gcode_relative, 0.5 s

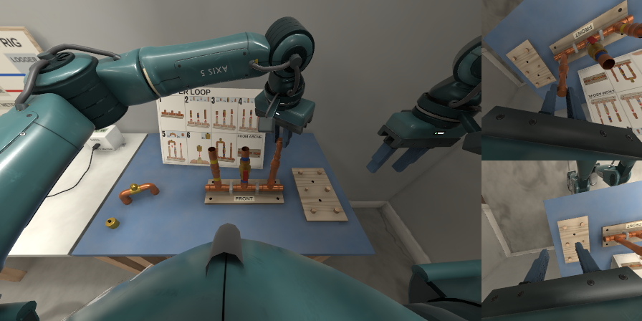R 327 -348 235, -1 2 -100, 2 100 2, 52. L 424 -129 244, 18 -17 -97, 71 70 0, 19. Base. Head -4 46. Camera 110 -6 502, 69 -5 -72, -7 -100 0

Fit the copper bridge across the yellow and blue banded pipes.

T2 G91 G1 X0.0 Y0.0 Z0.0 A0.0 B0.0 C0.0 S35.0
